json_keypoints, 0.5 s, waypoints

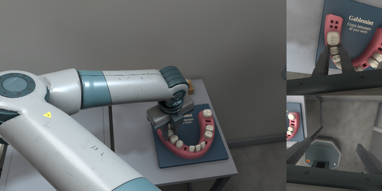R 537 -99 1024, 0 0 -100, 0 -100 0, 128. L 492 268 799, 4 -8 -100, 45 -89 9, 24. Camera 91 368 1506, 62 -2 -78, -3 -100 0
{"right": {"points": [536.9, -99.3, 1143.7, 536.5, -25.5, 1023.6, 536.6, -173.5, 1023.8]}, "left": {"points": [487.4, 277.6, 918.5, 501.7, 248.7, 800.9, 482.0, 288.1, 797.1]}}

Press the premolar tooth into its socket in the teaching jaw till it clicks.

{"right": {"points": [536.0, -99.0, 1143.8, 535.8, -25.1, 1023.7, 535.8, -173.1, 1023.8]}, "left": {"points": [486.6, 278.2, 922.4, 503.6, 243.8, 805.3, 478.4, 293.9, 800.4]}}
